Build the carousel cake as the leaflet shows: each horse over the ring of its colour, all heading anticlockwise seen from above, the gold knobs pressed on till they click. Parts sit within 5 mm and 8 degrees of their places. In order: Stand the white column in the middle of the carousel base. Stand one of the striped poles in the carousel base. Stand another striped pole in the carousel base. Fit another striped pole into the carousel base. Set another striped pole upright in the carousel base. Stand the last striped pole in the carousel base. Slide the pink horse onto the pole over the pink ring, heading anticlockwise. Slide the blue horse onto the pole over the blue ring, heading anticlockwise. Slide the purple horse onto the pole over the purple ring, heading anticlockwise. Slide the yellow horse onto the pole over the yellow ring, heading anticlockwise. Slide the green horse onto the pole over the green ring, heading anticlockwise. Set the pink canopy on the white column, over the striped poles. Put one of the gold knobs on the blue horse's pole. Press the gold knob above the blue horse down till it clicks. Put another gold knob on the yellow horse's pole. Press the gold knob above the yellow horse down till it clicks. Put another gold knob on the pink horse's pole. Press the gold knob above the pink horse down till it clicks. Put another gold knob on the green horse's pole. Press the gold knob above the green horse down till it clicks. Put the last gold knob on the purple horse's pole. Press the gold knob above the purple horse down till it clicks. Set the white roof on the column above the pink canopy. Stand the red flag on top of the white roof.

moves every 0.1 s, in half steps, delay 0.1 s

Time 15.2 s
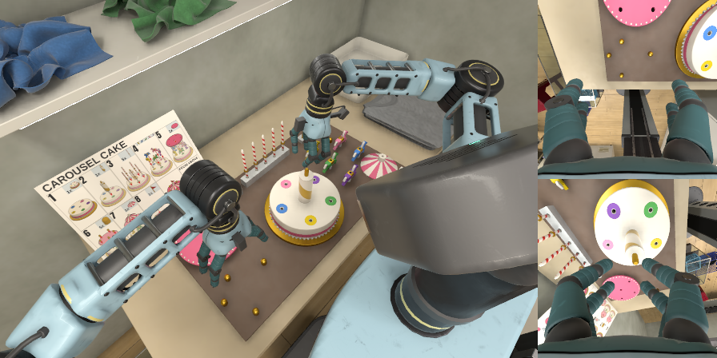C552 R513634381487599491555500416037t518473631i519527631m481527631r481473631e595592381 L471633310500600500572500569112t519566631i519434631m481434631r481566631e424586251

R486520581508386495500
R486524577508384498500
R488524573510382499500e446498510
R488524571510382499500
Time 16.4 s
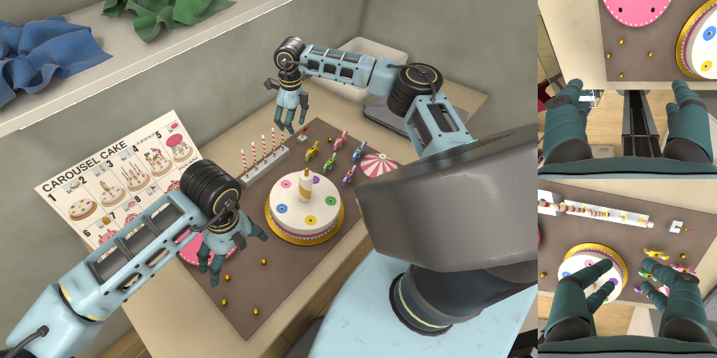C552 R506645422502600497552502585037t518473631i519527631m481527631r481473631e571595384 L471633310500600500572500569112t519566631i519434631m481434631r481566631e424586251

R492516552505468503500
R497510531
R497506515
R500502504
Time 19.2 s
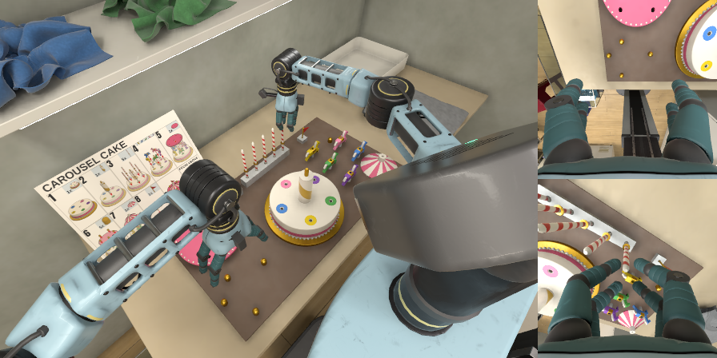C552 R504659435500600500527500596014t518485631i519516631m481514631r481486631e560601383 L471633310500600500572500569112t519566631i519434631m481434631r481566631e424586251

Rt500504500i500495500m500495500r500505500
Rt500504500i500495500m500495500r500505500
Rt500504500i500495500m500495500r500505500
R500496496t500499500i500501500m500495500r500505500
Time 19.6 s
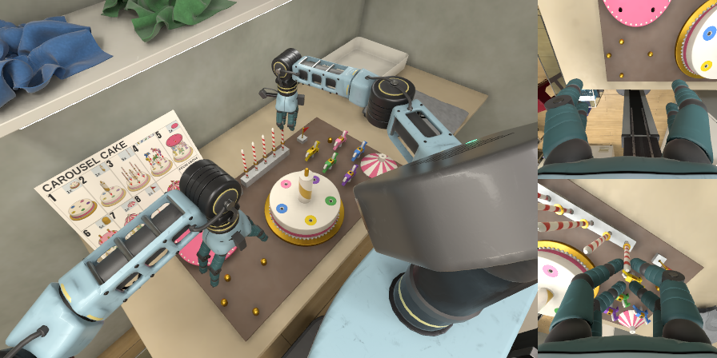C552 R504659435500600500527500596006t518489631i519511631m481509631r481491631e560601383 L471633310500600500572500569112t519566631i519434631m481434631r481566631e424586251

R500478496t500501499i500497499m500497499r500502499
R500458496t500505498i500491496m500492496r500507496
R503432492t500510496i500485493m500487493r500513493
R508414484t500511495i500484492m500486492r500514492
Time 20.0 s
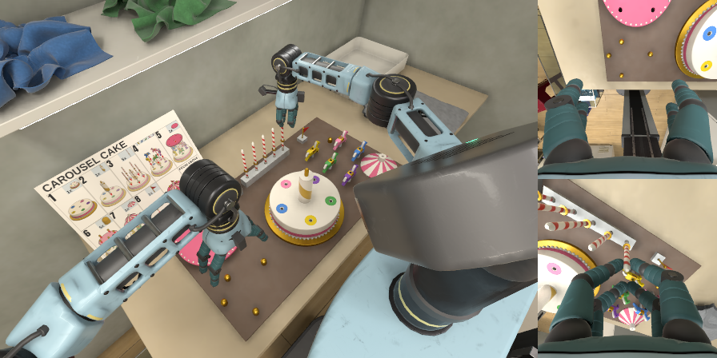C552 R504655435500600500527500596004t518490631i519510631m481506631r481494630e561599383 L471633310500600500572500569112t519566631i519434631m481434631r481566631e424586251

R523412458t500510496r500514493
R538422427e585466505
R553446399
R562466383
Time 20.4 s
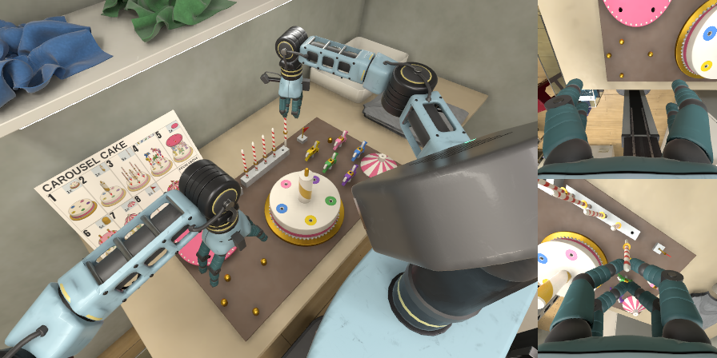C552 R508640427500600501527499596002t518491630i519509630m481505630r481494630e569593384 L471633310500600500572500569112t519566631i519434631m481434631r481566631e424586251

R567482374
R565488373
R566490371
R565490370
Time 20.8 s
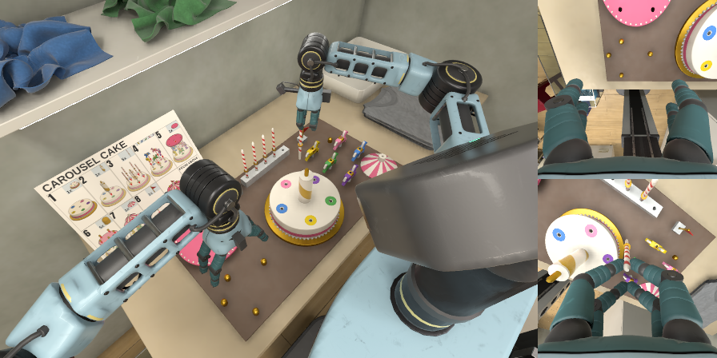C552 R519637406499600501527499596002t518491630i519509630m481505630r481494630e589593382 L471633310500600500572500569112t519566631i519434631m481434631r481566631e424586251

R565490370
R565492373
R563494376
R559500386
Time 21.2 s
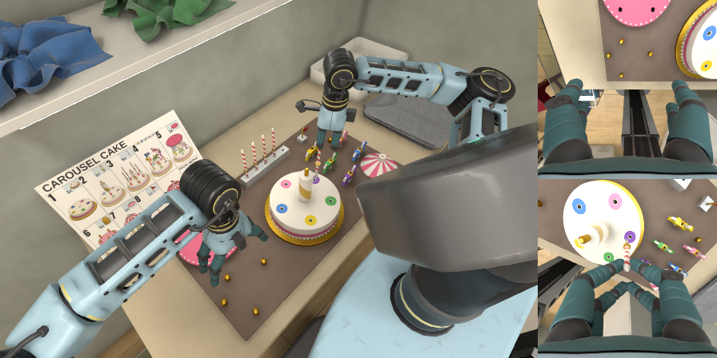C552 R531635385499600501527499596002t518491630i519509630m481505630r481494630e604595377 L471633310500600500572500569112t519566631i519434631m481434631r481566631e424586251

R546510411
R530522439
R515522467
R506518483
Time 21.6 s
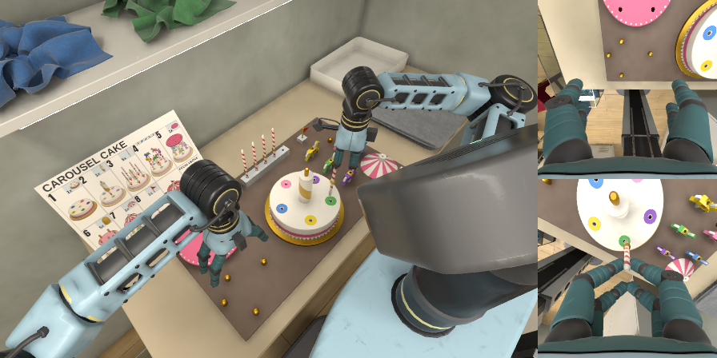C552 R538637370500600501527499596002t518491630i519509630m481505630r481494630e613597372 L471633310500600500572500569112t519566631i519434631m481434631r481566631e424586251

R503510492t500506498i500490496m500491496r500509496
Rt500503499i500494498m500495498r500505498
hold
hold
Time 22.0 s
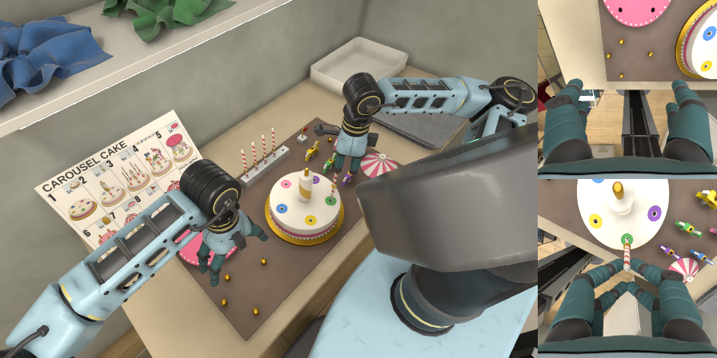C552 R539639369500600500527500596003t518490631i519510631m481506630r481494630e614597372 L471633310500600500572500569112t519566631i519434631m481434631r481566631e424586251

Ri500493497
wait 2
R499500497502500501500
R500504496
R500508496503500502500
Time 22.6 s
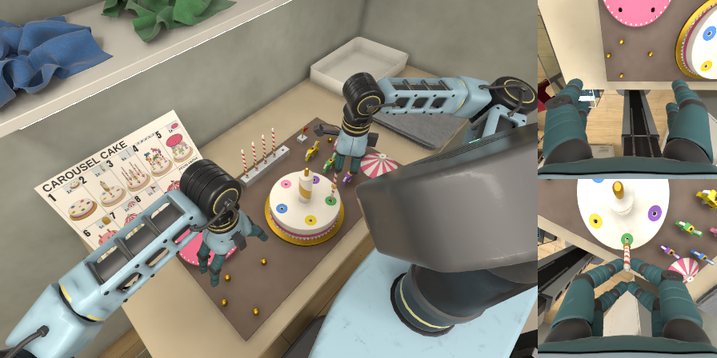C552 R539639369500600500527500596004t518490631i519510631m481506630r481494630e614597372 L471633310500600500572500569112t519566631i519434631m481434631r481566631e424586251

R500510496
R499512497
R501512498
R501512498
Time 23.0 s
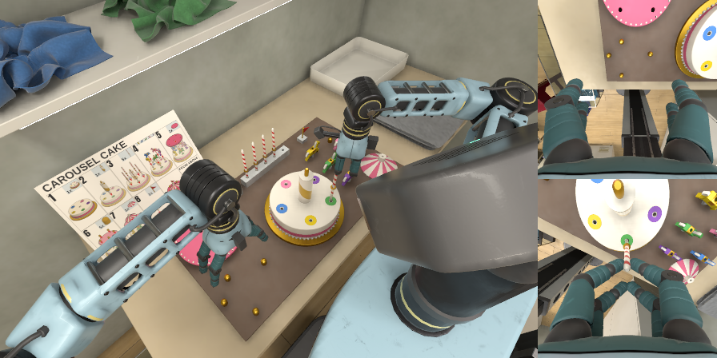C552 R539641369499600501527499596004t518490631i519510631m481506630r481494630e615598371 L471633310500600500572500569112t519566631i519434631m481434631r481566631e424586251

R502510497
R500510496
R499510497
R499512497
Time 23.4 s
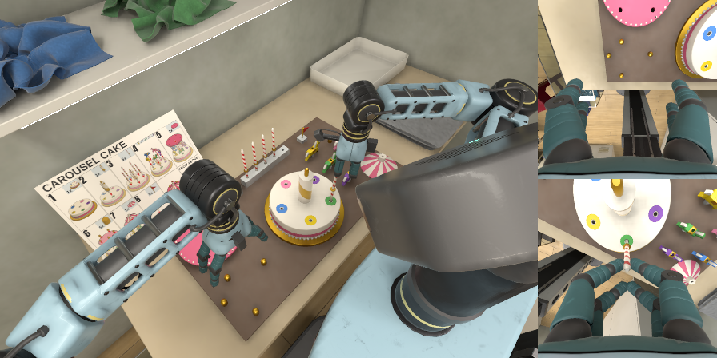C552 R539644369499600501527499596004t518490631i519510631m481506630r481494630e615598371 L471633310500600500572500569112t519566631i519434631m481434631r481566631e424586251

R499512497
R499512497
R501512498
R501512498
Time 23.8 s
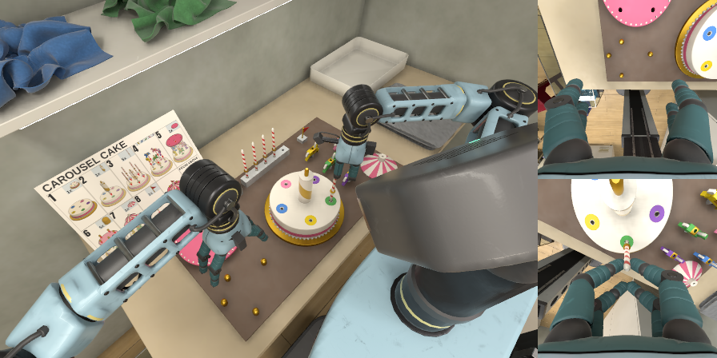C552 R539646369499600501527499596004t518490631i519510631m481506630r481494630e615599371 L471633310500600500572500569112t519566631i519434631m481434631r481566631e424586251

R500510496
R500510496
R499510497
R501512498
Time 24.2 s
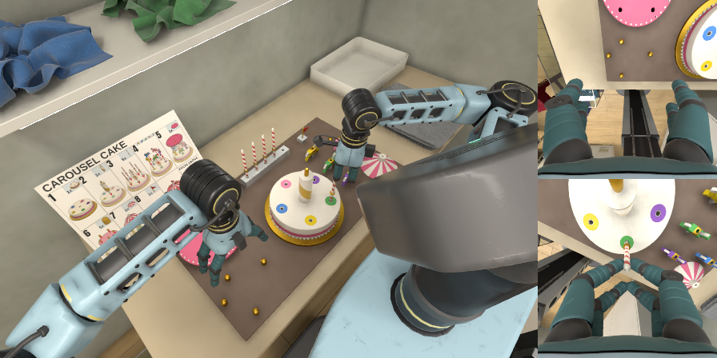C552 R539648369499600501527499596004t518490631i519510631m481506630r481494630e615599371 L471633310500600500572500569112t519566631i519434631m481434631r481566631e424586251

R501512498
hold
R500504496
hold
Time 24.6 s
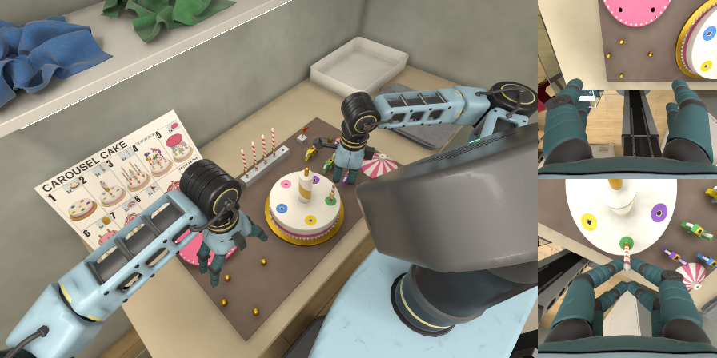C552 R539650369499600501527499596004t518490631i519510631m481506630r481494630e616599370 L471633310500600500572500569112t519566631i519434631m481434631r481566631e424586251

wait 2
Ri500495498m500496498r500504498
R501496498t500501499i500498499m500499499r500501499
R501480498t500499500i500501500m500501500r500499500
R498462499t500497500i500503500m500503500r500497500
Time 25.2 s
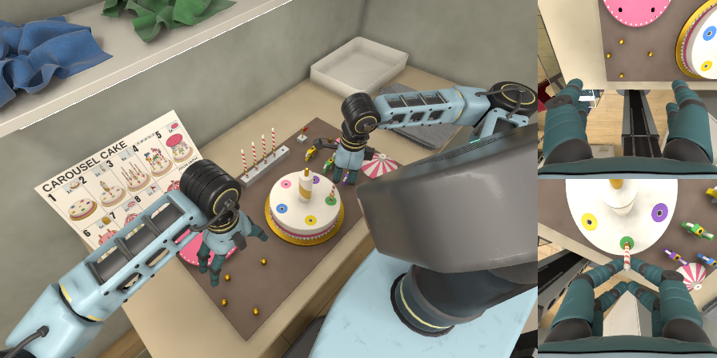C552 R539650369499600501527499596005t518490631i519510631m481507630r481493630e616599370 L471633310500600500572500569112t519566631i519434631m481434631r481566631e424586251

R497438501t500495500i500505500m500505500r500495500
R492426509501498498500t500486500i500513500m500515500r500486500
R475436531501496498500t500490500i500511500e464480522
R456456557500494500500i500508500r500489501e450474530
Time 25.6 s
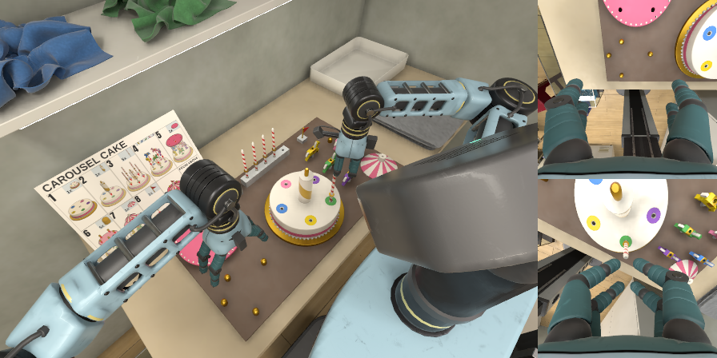C552 R538640370499600502526499596021t518481631i519518631m481515631r481485630e614598371 L471633310500600500572500569112t519566631i519434631m481434631r481566631e424586251

R437484586498490499500e436480537
R427502603500486500500e423484538
R419516610501484498500
R418518612503484499500
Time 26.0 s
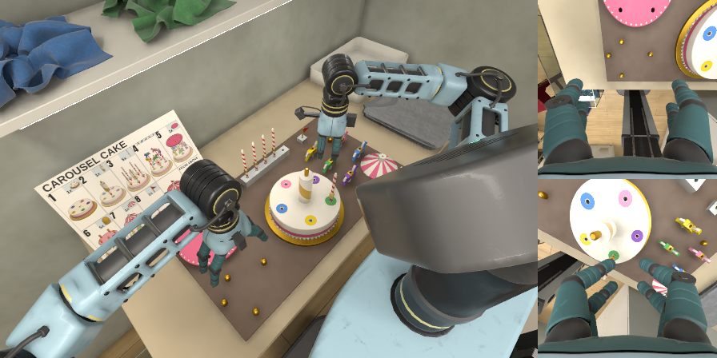C552 R527637385500600500520500598030t518477631i519523631m481522631r481478631e604594377 L471633310500600500572500569112t519566631i519434631m481434631r481566631e424586251

R418520612502482501500
R417520613502482501500
R417520613502482501500
R418522612503484499500
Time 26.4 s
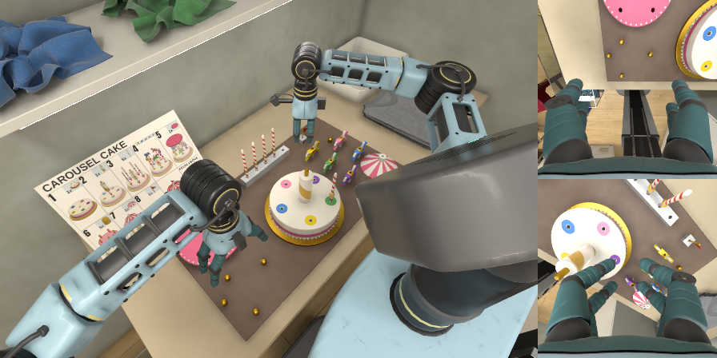C552 R512640406500600499510501599030t518477631i519523631m481522631r481477631e587593383 L471633310500600500572500569112t519566631i519434631m481434631r481566631e424586251

R424524603504488500500
R431526591504490500500
R452530567
R471532541
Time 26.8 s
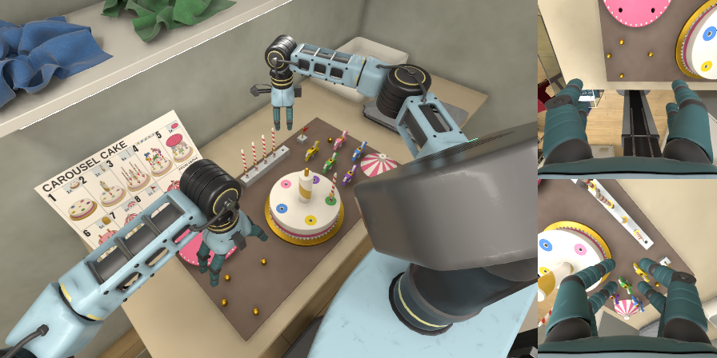C552 R499644424501600499503501600030t518477631i519523631m481522631r481477631e566594384 L471633310500600500572500569112t519566631i519434631m481434631r481566631e424586251

R488528518
R496520507
hold
hold
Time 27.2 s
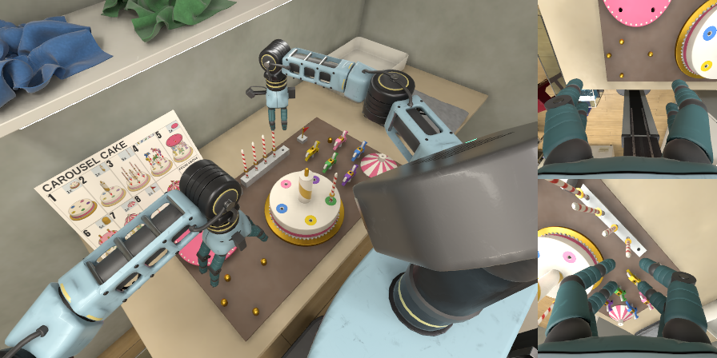C552 R496649428501600500502500600030t518477631i519523631m481522631r481477631e558596382 L471633310500600500572500569112t519566631i519434631m481434631r481566631e424586251

hold
hold
R501512498t500504501i500495500m500496501r500504500
R501524498499498502500
R501538498t501500500i500498500m500499500r500502500
